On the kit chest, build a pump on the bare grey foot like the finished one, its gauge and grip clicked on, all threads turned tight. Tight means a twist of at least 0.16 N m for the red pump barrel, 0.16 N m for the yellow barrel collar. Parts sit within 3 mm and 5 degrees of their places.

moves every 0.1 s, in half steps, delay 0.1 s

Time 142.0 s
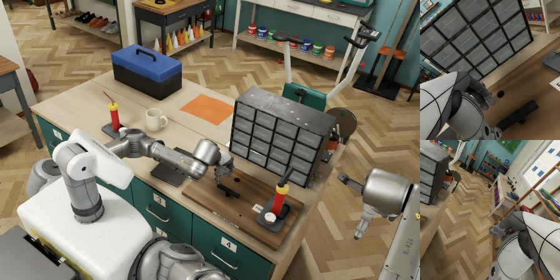C539 R615665374500600500581500558104t509490633i525612635m507613635r489613631e553629284 L527728469500600500442500418042t514478634i525421636m506421636r489457571e436704488

L527536478
L526544480t500497500i500503500m500502500
L515544488i500502500e509518487
L502538496t501491499i500505499m500504499r500500499e498514495
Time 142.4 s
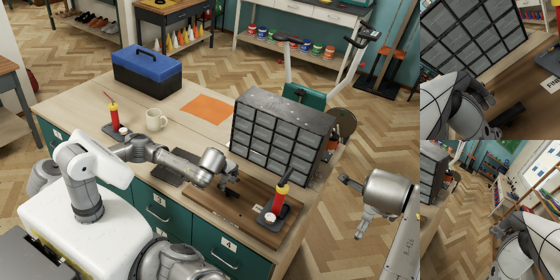C539 R615665374500600500581500558104t509490633i525612635m507613635r489613631e553629284 L533735465500600500443500418041t514478634i525421636m506421636r489457571e441707483

L496522498t500498500i500502500m500502500r499500500
Lt500495499i500504499m500503499r500500499
Lt500502500i500499500m501500500r500500501
Lt500500501i500501500m500501500
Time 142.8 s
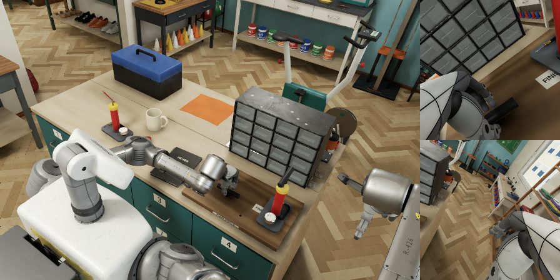C539 R615665375500600500581500558104t509490633i525612635m507613635r489613631e553629284 L533741465500600500443500418032t515473634i525425635m506424635r489457571e440709483

Lt500498501i500503501m500504501
Li500504500
Lt501494500i500505500m500505500
Lt501495500i500506500m500506500
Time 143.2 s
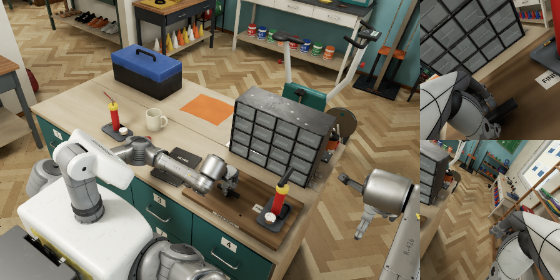C539 R615665374500600500581500558104t509490633i525612635m507613635r489613631e553629284 L533741465500600500443500418026t515470635i525428636m507428636r489457572e440709483

Lt501495500m500506500
Lt501495500i500506500m500505500
Lt500499499i500502499m500501499
Lt501493498i500504499m500504498r500500499
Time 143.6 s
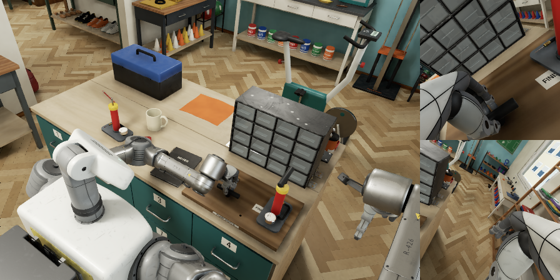C539 R615665374500600500581500558104t509490633i525612635m507613635r489613631e553629284 L533741465500600501443500418017t516466635i526433636m507433636r489457572e440709483

Lt501486496i499507498m500507497r500500497
Lt502482494i499509497m500509496
Lt502483495r500500497
Lt502483495i498510497m499509497r500500497
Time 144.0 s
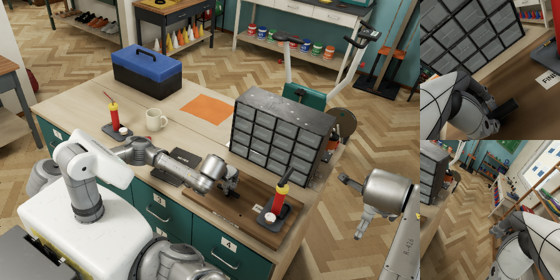C539 R615665374500600500581500558104t509490633i525612635m507613635r489613631e553629284 L533741465500600501443500418015t516465634i526434636m507433635r489457569e440709483

Lt501483495r500500497
Lt502483494r500500497
Lt502483494r500499497
Lt502483494r500499497
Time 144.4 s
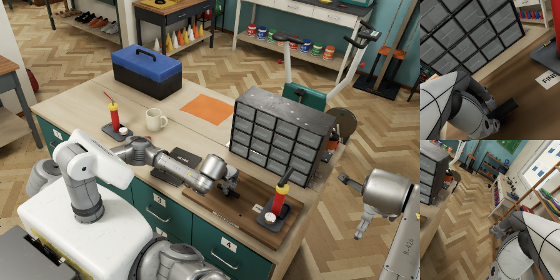C539 R615665374500600500581500558104t509490633i525612635m507613635r489613631e553629284 L533741465500600501443500418015t516465634i525434636m506434636r489456565e440709483

Lt501483494r500499497
L496498500t501483494r500499497
Lt501483494
Lt501483495m500509496r500499498
